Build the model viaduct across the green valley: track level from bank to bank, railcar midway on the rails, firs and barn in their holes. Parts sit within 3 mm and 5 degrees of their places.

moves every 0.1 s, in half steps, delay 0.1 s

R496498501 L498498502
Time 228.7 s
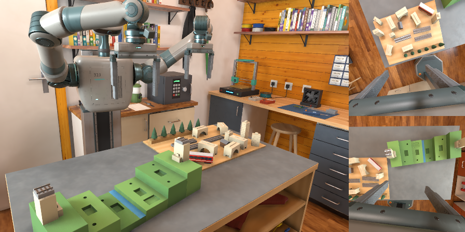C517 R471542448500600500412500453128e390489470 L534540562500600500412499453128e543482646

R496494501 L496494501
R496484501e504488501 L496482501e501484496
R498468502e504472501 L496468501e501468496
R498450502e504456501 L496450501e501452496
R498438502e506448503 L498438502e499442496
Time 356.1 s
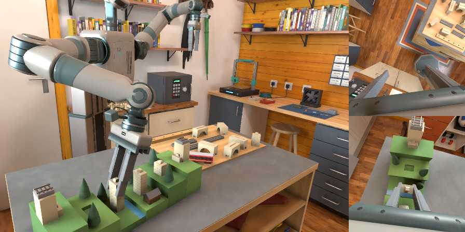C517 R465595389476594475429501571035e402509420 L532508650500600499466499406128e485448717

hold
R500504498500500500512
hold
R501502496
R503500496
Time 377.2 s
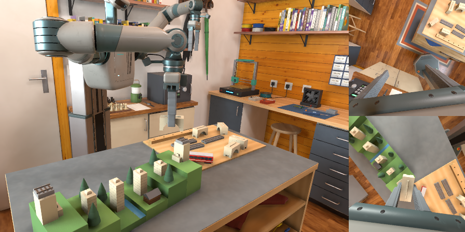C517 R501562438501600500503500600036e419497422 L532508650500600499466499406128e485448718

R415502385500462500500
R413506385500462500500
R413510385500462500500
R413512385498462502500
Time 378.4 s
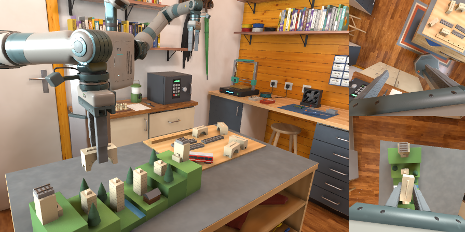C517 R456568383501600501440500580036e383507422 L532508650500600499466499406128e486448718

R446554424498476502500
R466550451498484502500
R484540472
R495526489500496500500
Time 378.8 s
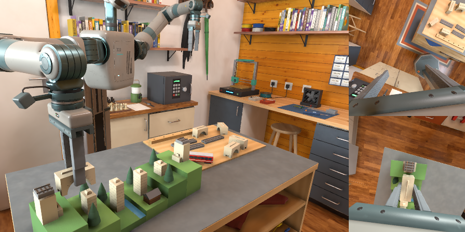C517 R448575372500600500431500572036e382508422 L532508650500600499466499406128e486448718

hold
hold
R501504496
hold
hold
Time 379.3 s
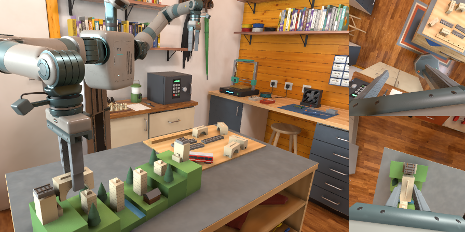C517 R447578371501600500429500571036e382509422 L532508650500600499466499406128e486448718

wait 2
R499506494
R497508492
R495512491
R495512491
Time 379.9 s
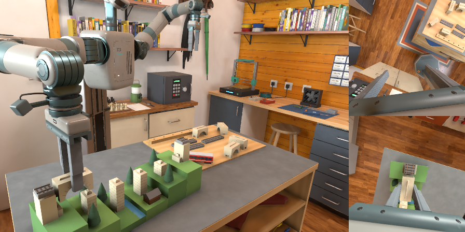C517 R446578370501600500429500571036e382509422 L532508650500600499466499406128e486448718

R495512491500502502500
R497512490
R499512492
R501514494
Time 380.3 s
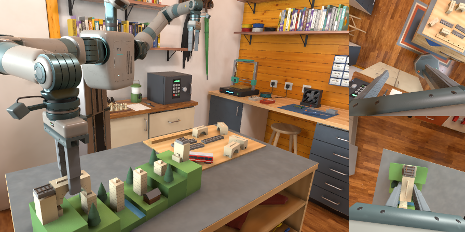C517 R445580369500600500430500571036e382509422 L532508650500600499466499406128e486448718

R501514496
R501514496
R501514496
R501514496
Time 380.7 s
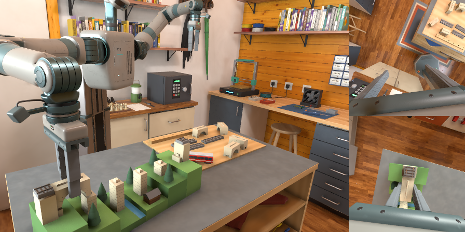C517 R445582369500600500430500571036e382509422 L532508650500600499466499406128e486448718

R501514496
hold
hold
hold
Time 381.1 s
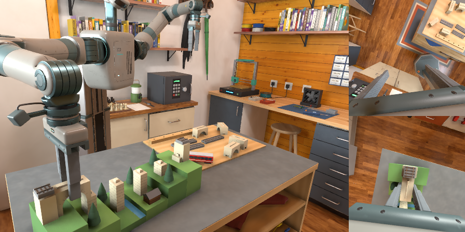C517 R445583369500600500430500571036e382510422 L532508651500600499466499406128e486448718

R501506496500500500511
R501504496
hold
R503498496
R502488498
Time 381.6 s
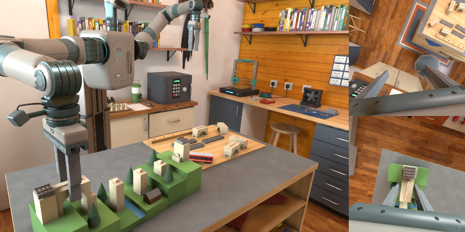C517 R445583369500600500430500571047e382510422 L532508650500600499466499406128e486448718

R506472501
R517450510
R531432524
R551436543500498500500
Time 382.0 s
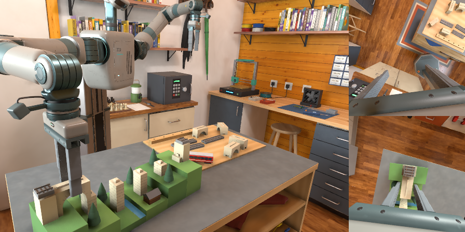C517 R446579370500600500430500572047e382509422 L532508650500600499466499406128e486448718

R567452560
R583476576
R593490587502498500500
R600502594
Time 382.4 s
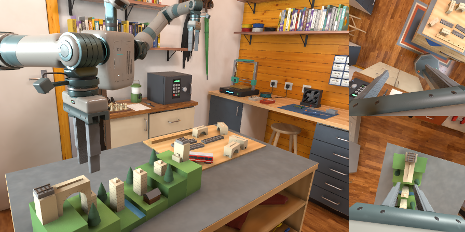C517 R456569379500600499430501571047e384508422 L532508651500600499466499406128e486448718

R602504599502498500500e551490495
R604504599502498500500e555486495
R604502599
R606504599502496500500
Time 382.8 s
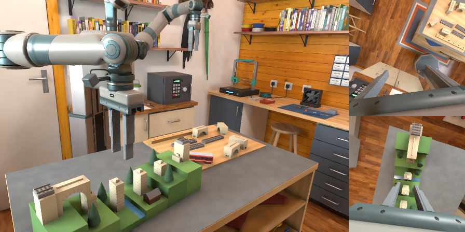C517 R472569396500600499429500570047e393506421 L532508650500600499466499406128e486448718

R606504599
R605504601
R604504599
R604504599502498498500e591484510
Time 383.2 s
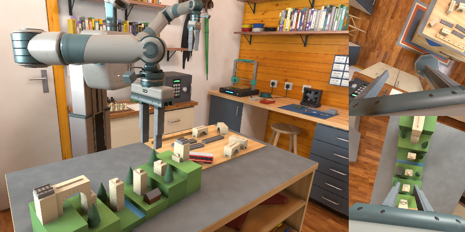C517 R490569413499600499428500569047e407505420 L532508650500600499466499406128e486448718

R606504599
R606504599500498498500
R605506601500498500500
R606508599
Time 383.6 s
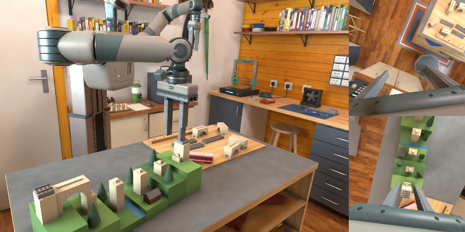C517 R507569430500600500427500569047e424503423 L532508650500600499466499406128e485448717

R604512599502496500500
R604516599
R604520599
R604524599500498498500e612500556
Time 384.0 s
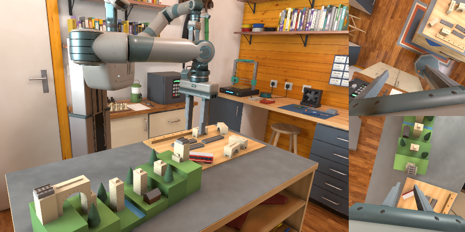C517 R525570447499600500426499567047e443503428 L532508650500600499466499406128e485448717

R604528599e614498564
R604532597500498498500
R602538597
R600546594500498498500
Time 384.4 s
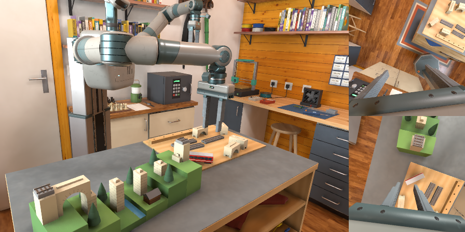C517 R542574464499600500425500567047e462504438 L532508650500600499466499406128e485448718

R598554592
R593564587500498498500
R586574580
R570580566500498498500
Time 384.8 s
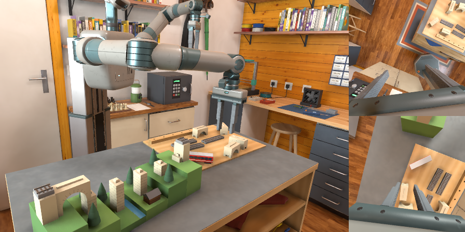C517 R559582480499600500425499566047e479509452 L532508650500600499466499406128e485448717

R552582547
R531570526
R517552510
R508530501
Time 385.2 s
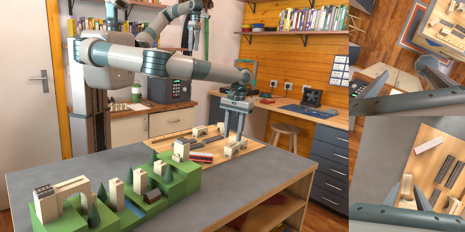C517 R568593490499600500424499565047e488516464 L532508651500600499466499406128e485448717

hold
hold
hold
R502516498498500500500
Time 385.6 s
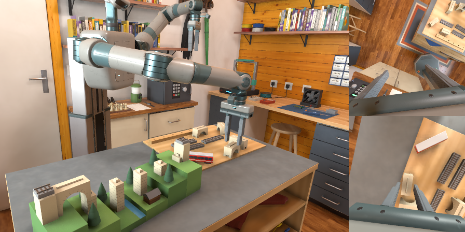C517 R569598490500600500424500565047e489518465 L532508650500600499466499406128e485448717

R505528497
R505542497498500498500
R505548497
R502546498
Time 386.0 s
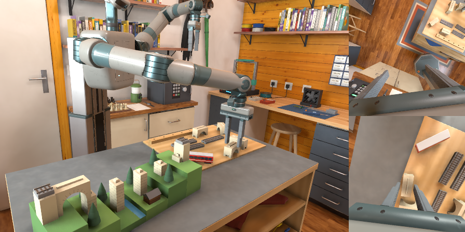C517 R570601490500600499424501565047e489520465 L532508650500600499466499406128e485448717

R502536498
R502522498
hold
hold
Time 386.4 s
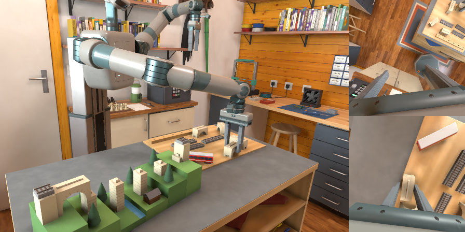C517 R570607491501600499424502565047e489523466 L532508650500600499466499406128e485448717

hold
R501504496500500500460
R501504496500500502460
R501504496500500502464
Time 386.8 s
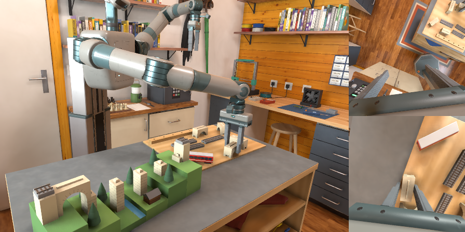C517 R570607491501600499424502565035e489523466 L532508650500600499466499406128e485448717

hold
R500502498
R500490498
R499472496
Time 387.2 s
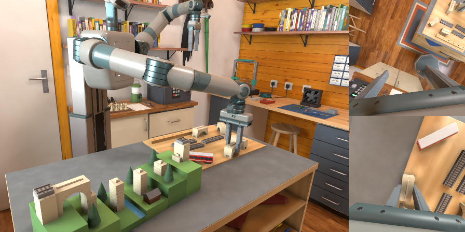C517 R570607490501600499424501565036e489523466 L532508650500600499466499406128e485448717

R495440489
R487416480
R470396466
R454392451
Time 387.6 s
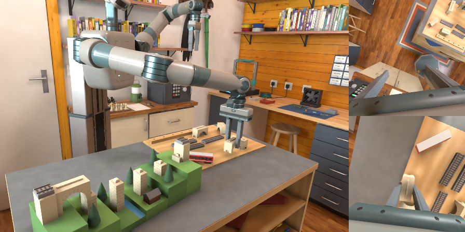C517 R569599489501600498424502565036e488519464 L532508650500600499466499406128e485448717

R440398439
R429408428502502502500
R422420419e425442429
R415430414502502502500
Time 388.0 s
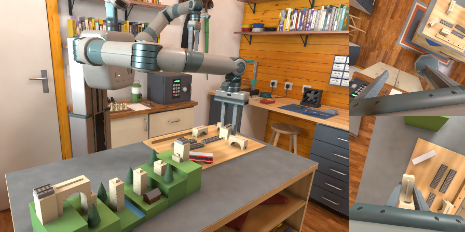C517 R560582481501600498424502565036e479509452 L532508650500600499466499406128e485448717

R411440411
R408450407502502502500
R406458404
R404466402
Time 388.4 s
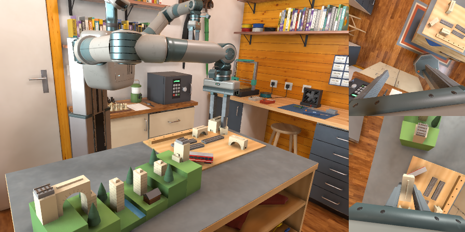C517 R547571468501600499425502566036e463502440 L532508650500600499466499406128e485448717

R405474400500502502500
R405478400
R403486400500504502500
R403492400
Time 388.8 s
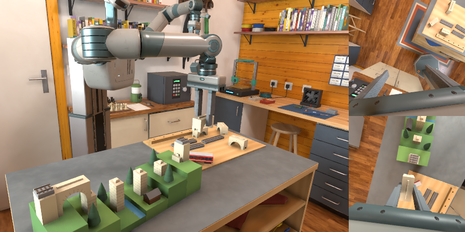C517 R529565450501600499426501567036e446501430 L532508650500600499466499406128e485448718

R401498400e397496468
R401502400502502502500
R401504400
R403508400
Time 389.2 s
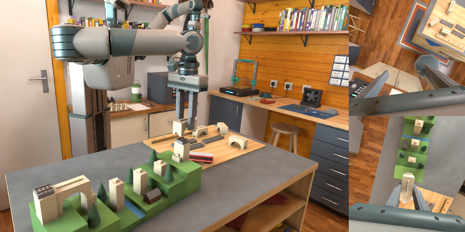C517 R512563434501600499427501568036e427501424 L532508650500600499466499406128e485449717

R403510400500502500500
R403514398
R403516398500502502500e406508493
R403518400500502502500e416504497
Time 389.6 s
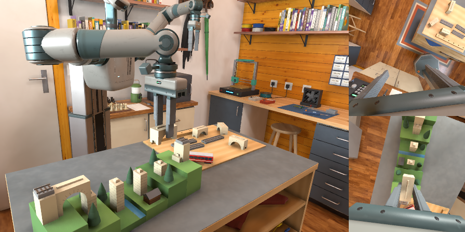C517 R495564417501600500427501569036e410504421 L532508650500600499466499406128e485449717

R403522400
R403526400500504502500
R405532400
R408538405
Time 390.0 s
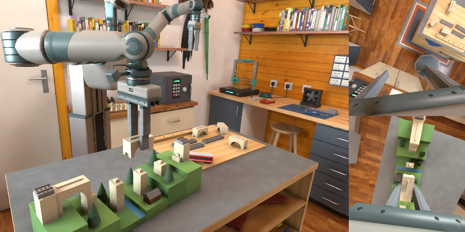C517 R480567403500600500428500569036e397505420 L532508650500600499466499406128e486448718

R422544419
R438546435
R460544456
R479538475500502500500
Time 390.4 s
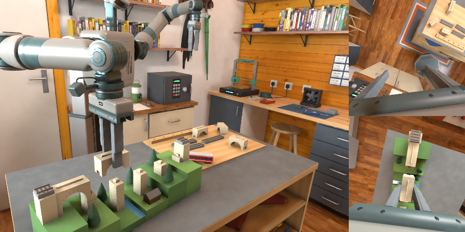C517 R464574387500600500429499570036e388508421 L532508650500600499466499406128e486448718

R493526489
hold
hold
hold
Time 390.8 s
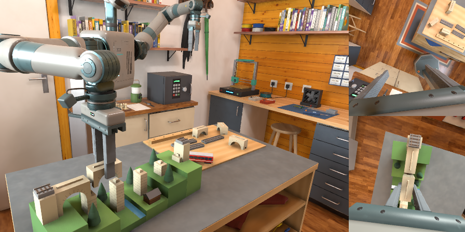C517 R461578384500600500429500571036e387509421 L532508650500600499466499406128e486448718

hold
R501504496
R499506496
R497508494500500498500
R497510494
R497510494500498498500
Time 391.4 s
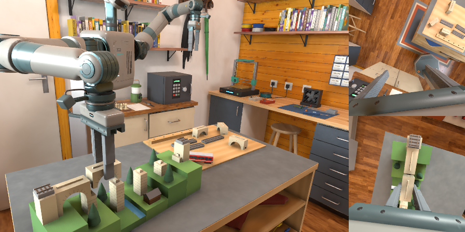C517 R461579384500600500430500571036e387509421 L532508650500600499466499406128e486448718

R497510494
R497510494
R497510494500500500500
R499512494
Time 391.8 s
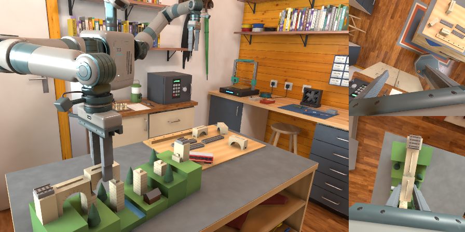C517 R460580384501600500429500570036e386509422 L532508650500600499466499406128e486448718

R499512494
R501514496
R501514496
R503516496
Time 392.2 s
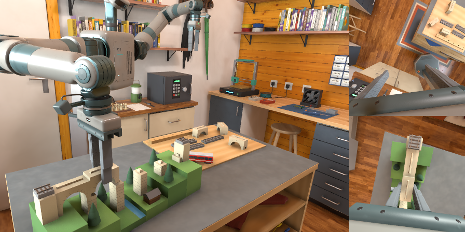C517 R459581383501600500429500571036e385509422 L532508650500600499466499406128e486448718

R503514496
R503514496
hold
R501508496
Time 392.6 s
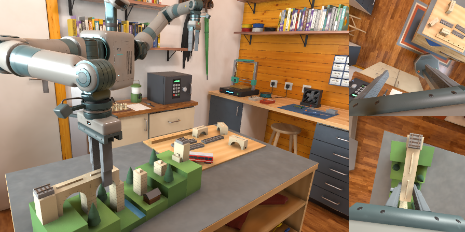C517 R460583383501600500429501571036e386510422 L532508650500600499466499406128e486448718

hold
hold
R500504498500500500511
hold
R501502496
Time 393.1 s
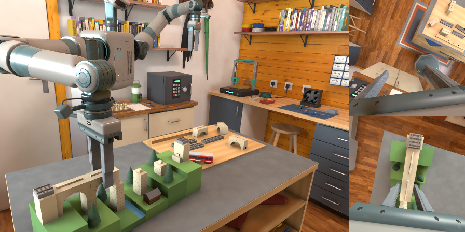C517 R459583383501600500429501571047e386510422 L532508650500600499466499406128e486448718

R503498496
R503488496
R504474499
R507452507
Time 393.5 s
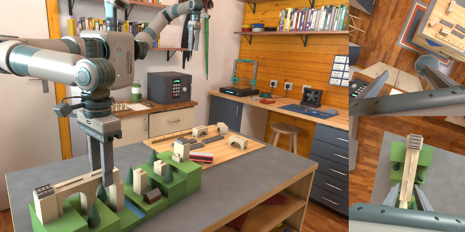C517 R459582383501600500429501571047e385510422 L532508650500600499466499406128e486448718

R512436518
R521440539
R530456559
R545478583502502502500
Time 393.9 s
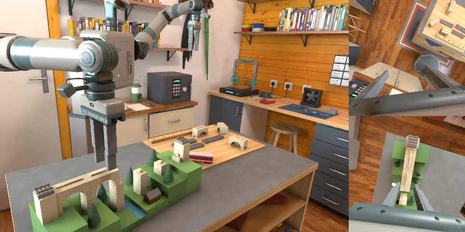C517 R462572388501600499429501571047e385508422 L532508650500600499466499406128e486448718

R555492600
R561502613502502500500e522490499
R564504620502502500500e527488498
R564504624e535486497
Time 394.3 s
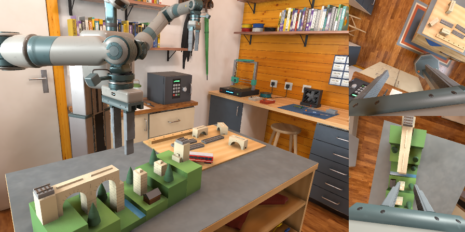C517 R469570402500600499430501571047e388508421 L532508650500600499466499406128e486448718

R564506626502502500500
R564506626
R564508624502502500500
R564508622
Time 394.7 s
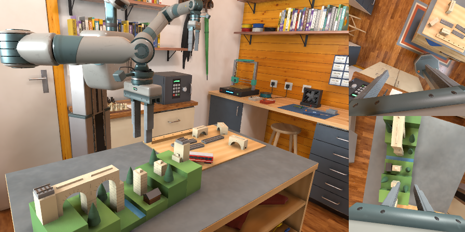C517 R481570426500600499431501572047e396506420 L532508650500600499466499406128e486448718

R564510622
R564510624502502500500e590488504
R564512624e600484510
R564512624502502500500
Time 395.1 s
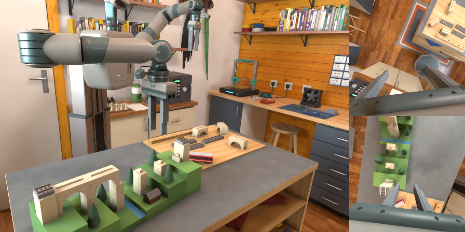C517 R492571447500600499432501573047e409505421 L532508650500600499466499406128e486448717

R564514624502502500500
R566514624
R564516624
R564516622502502500500e626494541
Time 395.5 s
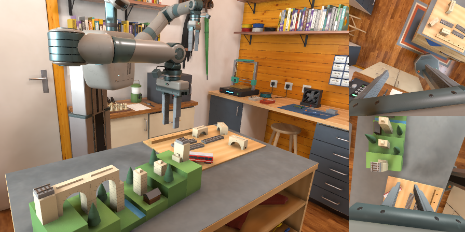C517 R503573469500600499432501574047e428504423 L532508650500600499466499406128e486448717

R564518624e625494547
R564520624e626494555
R564524624502502498500e626496566
R564524622
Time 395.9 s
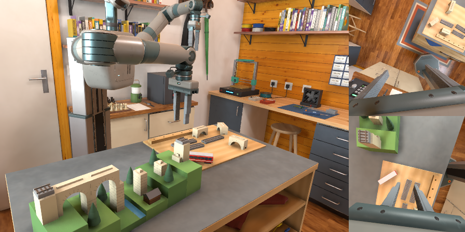C517 R512575487500600500433500574047e448503431 L532508650500600499466499406128e486448717

R564526622
R562528622502502500500
R562532620
R562538620
